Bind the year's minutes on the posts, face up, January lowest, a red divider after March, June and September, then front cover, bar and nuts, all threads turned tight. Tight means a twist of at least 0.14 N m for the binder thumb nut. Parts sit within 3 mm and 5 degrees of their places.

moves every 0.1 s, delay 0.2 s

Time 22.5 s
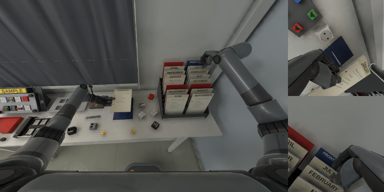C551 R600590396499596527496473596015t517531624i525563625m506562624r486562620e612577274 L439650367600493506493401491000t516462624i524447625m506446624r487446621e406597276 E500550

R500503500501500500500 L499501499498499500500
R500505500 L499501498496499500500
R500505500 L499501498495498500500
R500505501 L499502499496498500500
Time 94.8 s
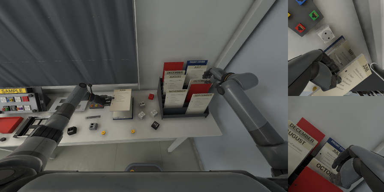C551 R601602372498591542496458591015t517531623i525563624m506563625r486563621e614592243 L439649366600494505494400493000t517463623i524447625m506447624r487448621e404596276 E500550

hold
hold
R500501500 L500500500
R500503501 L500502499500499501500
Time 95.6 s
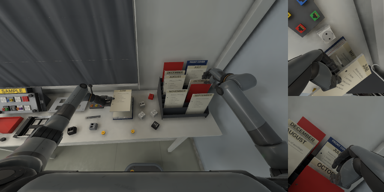C551 R601604372498591542496458591015t517531623i525563624m506563625r486563621e613593243 L439650366600496506497400493000t517463623i524447625m506447624r487448621e404597275 E500550

R500505501 L500504500500499502500
R500505501 L501505500500499501500
R499505501 L500506499r500503498
R499505501 L500505500
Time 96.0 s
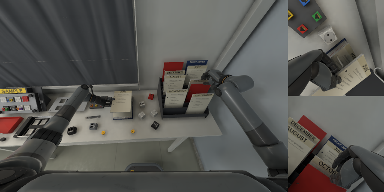C551 R601606373498590543496457590015t517531623i525563624m506563625r486563621e613594243 L439653366600500508501400493000t517463623i524447625m506447624r487449620e404597274 E500550

R500505501 L500505500
R500505501 L501504500
R500504501 L500503500
hold
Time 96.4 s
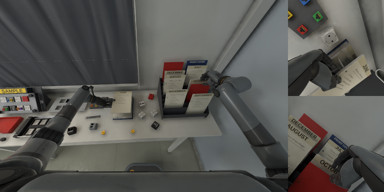C551 R601608373498590543496457590015t517531623i525563624m506563625r486563621e612595243 L439655366600500509501400494000t517463623i524447625m506447624r487448620e405598275 E500550

hold
hold
hold
hold
L500499499
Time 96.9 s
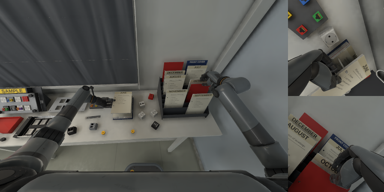C551 R601609374498590543496457590015t517531623i525563624m506563625r486563621e612595244 L439656366600500509501400494000t517463623i524447625m506447624r487448620e406598275 E500550

hold
hold
hold
R500505499 L500501500500500502500
R500511498 L500503500500500505500t503478491i499515493m500503499r500502499
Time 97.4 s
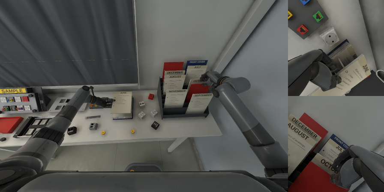C551 R601609374498590543496457590015t517531623i525563624m506563625r486563621e612595244 L439656366600500509501400494000t517463623i524447625m506447624r487448620e405598275 E500550

R500515498 L500504500500500507500t501492498i500505498m500501500r500501500
R500515497499500500500 L501504499499500507500t500501500i500499500m500499500r500499500
R500512497496500500500 L501503499499500506500i500498500m500499500r500499500
R500507497492500500500t500501501i500499501m500497500r500498500 L500503499498501507500t500500499i500497500m500498500r500498500
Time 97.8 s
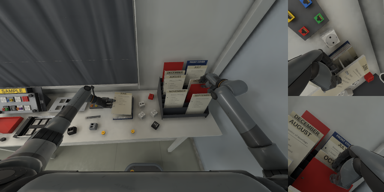C551 R601614373498591542496458590015t517531623i525563624m506563625r486563621e611597243 L439657366599508509509401494002t516465623i524447624m506447624r487448620e404598274 E500550

R500502498489500500500t500504501i500497501m500494500r500496500 L500504500496501514500t500500499i500497500m500497500r500497500e493492502
R500500499487500500500t500504500i500495500r500495500 L500504500494502521500t500503499i501493500m500493500r499492500e491490503
R500499499488499499500t500506500i499493500m500494500r500495500 L500505500494501523500i501493500m500493500e493491504
R500500499490499499500t500506500i499494500m500494500r500495500 L500506500495501523500r499494501
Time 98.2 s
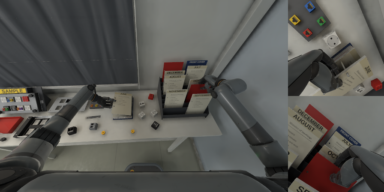C551 R601617371498595531496469595010t517533624i525561625m506559625r486560621e612595245 L439659366597525507525403498011t516471624i524444624m506444624r487445620e402596274 E500550

Rt500505500i499494500m500495500r500495500 L498506499497500524500t501495500
R500500500498500500500t500502499i500497499m500499499r501494500 L497508499498500523500t502491499
Rt501513495i499492497m500496498r501493500 L494512498499500516500t502487499
R499500502t503526489i499487494m500493496r500496498 L493515498499500509500t503482498
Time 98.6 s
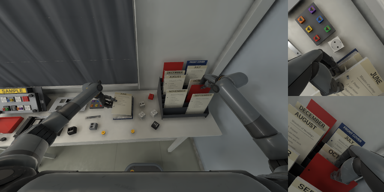C551 R601617371499598520495480598000t517537624i524554626m506553626r487554621e614590250 L437660367583556504556417502028t515482624i525438624m506438624r486438621e400592276 E500550

R499496504t505533483i499482491m500491495r500494497 L493514498t503477497
R498489504499500500500e504492504 L493511498t504471496
R498479505497500500500i498481491m500491495r500495498 L491506498498500502500t504466495
R498470507496500500500 L488500497t503476497
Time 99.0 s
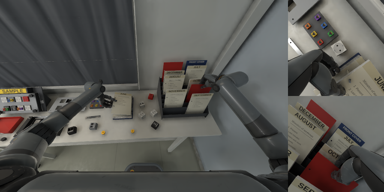C551 R601616371499598519495481598000t517540623i524553625m506552624r487552621e614590251 L434661367577564504564423501036t515490625i525437624m506438624r486438621e399591277 E500550

R497461508496500499500t505531485 L487496498498500499500t502478497i500503499m500501500r500505500
R496453508495500499500 L488493498499499495500t501483498i500498500m500498500r500497500
R496446508495500500500 L494480500501500489500t500498500
R500445507495500500500 L497470499501500484500t500502501
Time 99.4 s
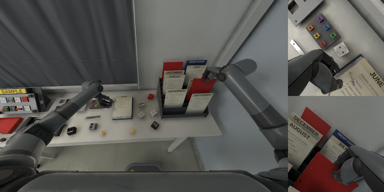C551 R600602372499599513495487599000t517540623i524554625m506552624r487551621e617583255 L431660365578563503562422503015t517469623i525439624m506438624r486440621e398590275 E500550

R502447506494500500500 L500461500502501479500
R501449505494500500500 L503458500503503477500
R495453505495500500500 L506461499507505480500t500501500
R488458505495500500500 L511466498511506485500
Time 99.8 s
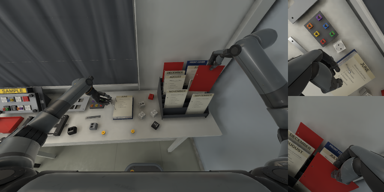C551 R600579375499600504495496600000t517540623i524553625m506552624r487550621e618572267 L431645366591541504541409500018t517470623i525436624m506436624r486435621e394589273 E500550

R476471502494500502500 L519471497515508491500
R466485499494500503500 L525475496517510495500
R457498497495500503500 L529477496519509497500
R450505496495500504500 L530477496521508497500
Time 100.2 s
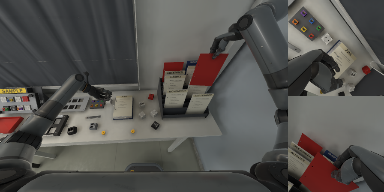C551 R593564376497600496495504600000t517540623i524553625m506552624r487550621e615562278 L438631364597522499522404480019t517471623i525436624m506436624r486435621e393590268 E500550

R447508495495500505500 L530478496521508498500
R447508495495500505500 L529477496522507499500
R448508495494500504500 L530477495522505499500e499506487
R447508495494500505500 L532476495522504499500
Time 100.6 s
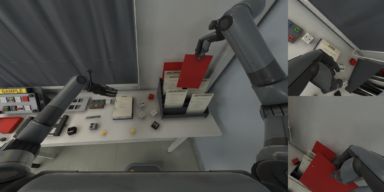C551 R572566374492599488495511599000t517540623i524553625m506552624r487550621e609564285 L451621363598521493514415450019t517471623i525436624m506436624r486435621e392593263 E500550

R447507495495500505500 L532476495522503500500
R448508495495500505500 L531477495522502501500
R448508495494500505500 L527479495520502502500
R449508495494500504500 L522483496516501501500
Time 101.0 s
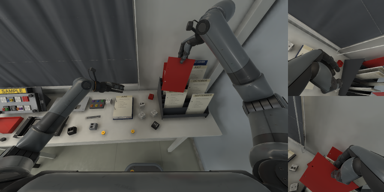C551 R548569372485597480494519598000t517540623i524553625m506552624r487550621e601566292 L465610361597523495511437423019t517471623i525436624m506436624r486435621e392596258 E500550

R449510495495500504500 L516488497511500500500
R450513495495500504500 L510493498507500500500
R454520495495501504500t505531484m500492496r500496498 L504496499
R460527496496501504500 L501498499501500500500
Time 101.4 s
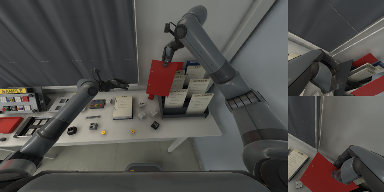C551 R526573369479594472492527596000t517540623i524553625m506552624r487550621e591569299 L474604359597526499511455411019t517471623i525436624m506436624r486435621e394599255 E500550

R467531497497500504500
R475530497498500503500
R484523498
R491515499499500501500
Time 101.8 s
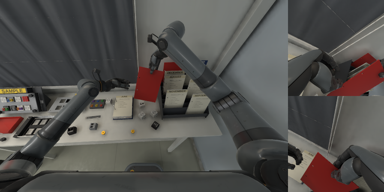C551 R509585367474591467491532594000t517540623i524553625m506552624r487550620e582574302 L474603359597526499511456411019t517471623i525436624m506436624r486435621e395599255 E500550

R496506499 L500500500
hold
R500499500
hold
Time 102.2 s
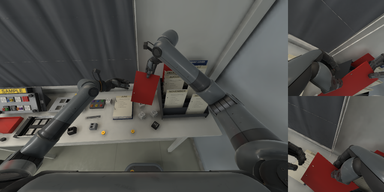C551 R505590367473590466491533594000t517540623i524553625m506552624r487550620e580577301 L474603359597526499511456411019t517471623i525436624m506436624r486435621e395599255 E500550

hold
hold
L500500500
L500501500
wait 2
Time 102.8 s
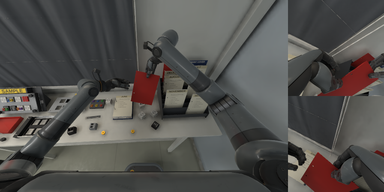C551 R505590367473590466491533594000t517540623i524553625m506552624r487550620e580577301 L474603359597526499511456411019t517471623i525436624m506436624r486435621e395599255 E500550

Rt506531484i498480490m500493497
hold
L503501501500501500500
L508502503500502498500
L515504504500502497500
L520506503500502498500
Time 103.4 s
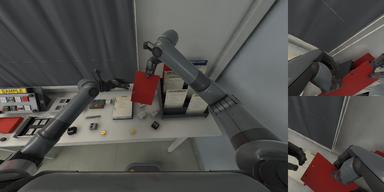C551 R505590367473590466491533594000t517540623i524553625m506552624r487550620e580577301 L475604359597526498510456411019t517471623i525436624m506436624r486435621e395599256 E500550

L521505501500501499500t500496500i500504500m500504500r500505500
L519504499
L513502498t500496500i500504500m500504500r500505500
Lt500496500i500504500m500504500r500505500
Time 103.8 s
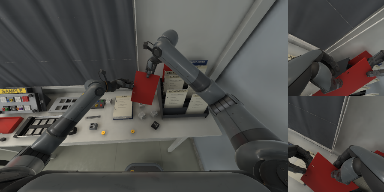C551 R505590367473590466491533594000t517540623i524553625m506552624r487550620e580577301 L482605360597523496506456410017t517470623i525436624m506437624r486436621e399602259 E500550

L501500500t500496500i500504500m500504500r500505500
Lt500496500i500505500m500504500r500505500
Rt502516494i499490496m500497499r500498499 Lt500496500i500505500m500504500r500505500
Rt499500500i500499500m500499500r500500501 Lt500496500i500505500m500504500r500504500
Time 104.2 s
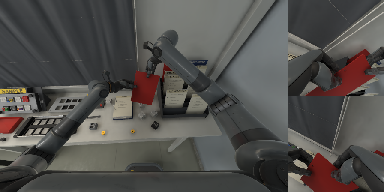C551 R505590367473590466491533594000t517540623i524553625m506552624r487550620e580577301 L486606360597523496506456410007t517465623i525442625m506442624r487443621e401603259 E500550

Rt500499500i500501500m500501500r500501500 Lt500500499i500502500m500499500r500504500
Rt500499500i500501500m500502500r500502500 Lt501488496i500506498m500502499r500503499
Rt500499499i500502499m500503499r500503499 Lt503476490i499512494m500505497r500505498
Rt500498500i500502500m500503500r500503500 Lt504469485i499516492m500508496r501506497
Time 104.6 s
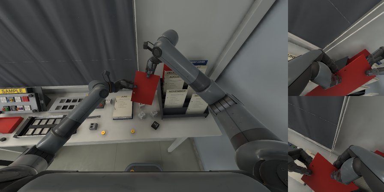C551 R505590367473590466491533594000t517538624i524554625m506552625r487550621e580577301 L486606360597523496506456410000t517463624i524447625m506446624r487447622e401603259 E500550

Rt500493499i501508499m500508500r499508500 Li499516491
Rt500494500i501508499r499509500 Lt505471485i499518491m500508496
Ri501507499r499508500 Lt505471486
Ri500501500r500504501
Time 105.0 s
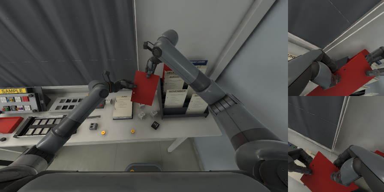C551 R505590367473590466491533594007t517535623i525559625m506557624r487555620e580577301 L486606360597523496506456410000t516460622i524447624m506447623r487448621e401603259 E500550

R500498500m500501500
R501495502i500498500
R504490505i500498500
R508485509501500500500
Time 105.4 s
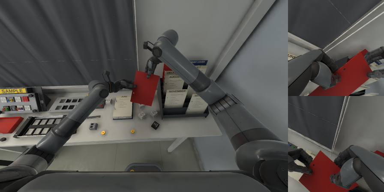C551 R505590367473590466491533594016t517531623i525564624m506562624r486563621e580577301 L486606360597523496506456410000t517459623i524447624m506447623r487449621e401603259 E500550

R516484512503500499500i500498500e507488503 L498501500499500499500
R525486514505499499500e513490499 L495503500497500499500
R535490516507499499500e519494494 L489507501494499499500
R543496516509500499500 L483511502490497498500
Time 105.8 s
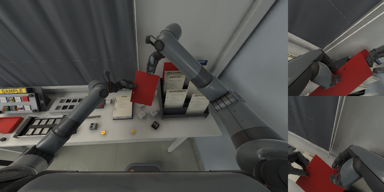C551 R509584371474591468491531595015t517531623i525563624m506562624r486563621e581573303 L485606360597522496506456411000t517459623i524447624m506447623r487449621e401603259 E500550

R547500515511500498500 L478516503486497497500
R548501515512499498500 L474518504483497496500
R548502515512499497500 L471520504482496496500
R548503516512500497500i500501500 L470520504482496497500
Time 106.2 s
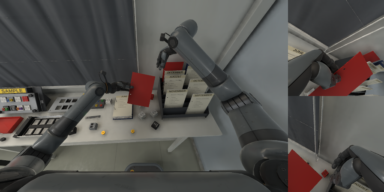C551 R526582378476595480491519598015t517531623i525562624m506562624r486563621e590572298 L478611361598519496507443418000t517459623i524447624m506447623r487449621e399602259 E500550

R548503515512501497500 L471521503482496497500
R549503515512502497500 L471520504482496496500
R548502515512502497500 L471520504481496496500
R548503516512502496500 L470520504481496497500
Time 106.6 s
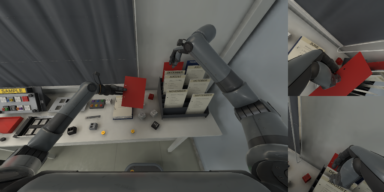C551 R548583385480598497491501600015t517531623i525563624m506562624r486563621e600574290 L466619363599512498508423437000t517459623i524446624m506447623r487449621e397599259 E500550

R549504516512502495500 L470520504482496497500
R548504515513502495500 L471520504482496496500
R548504515513503495500 L472521503483497497500
R548504515513503495500e510501486 L474521503484497497500
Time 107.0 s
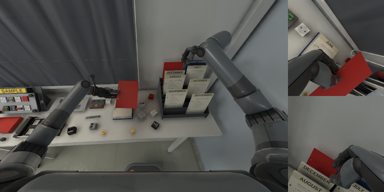C551 R569584393486598515493484598016t517531623i525563624m506562624r486563621e606575283 L453628365600506502507408461000t517459623i524446624m506447623r487449621e396597263 E500550

R545504514512503495500 L480522502487497498500
R540504512511503496500 L486524502490498498500
R530503509508503497500 L491525501495499499500
R520503506505502498500 L496524500498499500500
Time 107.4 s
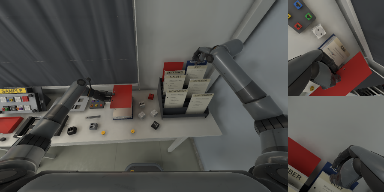C551 R590586400494594533495466594016t517531623i525563624m506562624r486563621e611576277 L442637366600502506503401484000t517459623i524446624m506447623r487449621e397595268 E500550

R511501504503501498500 L499521500
L500514500
L500508500i498520490r500503499
hold
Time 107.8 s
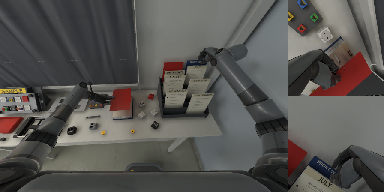C551 R600587404498591542496458591016t517531623i525563624m506562624r486563621e611577275 L439647366600502507502401490000t517459623i524446624m506447623r487449621e401596272 E500550

hold
hold
L500500500
hold
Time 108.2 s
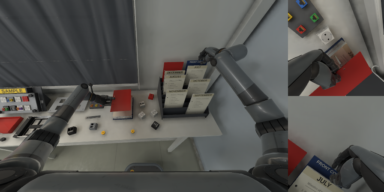C551 R600587404498591542496458591016t517531623i525563624m506562624r486563621e611577275 L439650366600502507503401489000t517459623i524447624m506447623r487449621e402597273 E500550

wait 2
R500502500 L501501499500501501500
R500504501 L501503499
R500505502 L501504500499501501500
R500504502 L501504500499501502500
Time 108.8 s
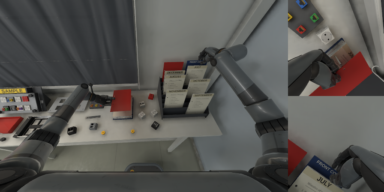C551 R600587404498591542496458591016t517531623i525563624m506562624r486563621e611577275 L440650366600503507503401489000t517459623i524447624m506447623r487449621e402597273 E500550

R500505502501500500500 L500504499499501502500
R500505502 L500505499
R500505501 L500505500
R500505502 L500504500
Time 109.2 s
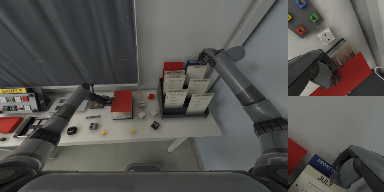C551 R600589405498591542496458590016t517531623i525563624m506562624r486563621e610578275 L440652366600505505506401491000t517459623i524447624m506447623r487449621e403597274 E500550

R500505502 L500504500
R500504502 L500505500
R500504501 L500504500
R500504501 L500503500
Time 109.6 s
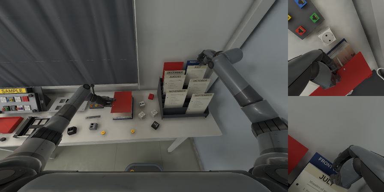C551 R600591406498591542496458590016t517531623i525563624m506562624r486563621e609579276 L440654366600505505506401491000t517459623i524447624m506447623r487449621e404597274 E500550

L500502500
R500501500
hold
hold
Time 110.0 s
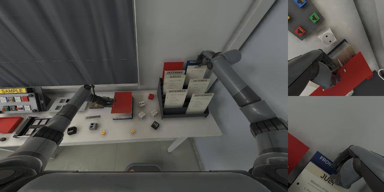C551 R600593406498591542496457590016t517531623i525563624m506562624r486563621e609580276 L440656366600505505506401491000t517459623i524447624m506447623r487449621e405597275 E500550

R501505499500499500500 L500500499500500503500
R501510499 L500500499500500505500t503478490i499515493m500506497r500503499
R501514498 L500500499499500507500t501492497i500505498m500502499r500501500
R500515497 L500500500499500507500t500501500i500499500m500499500r500499500
R500512497496500500500 L500501501499500506500t500501500i500499500r500498500
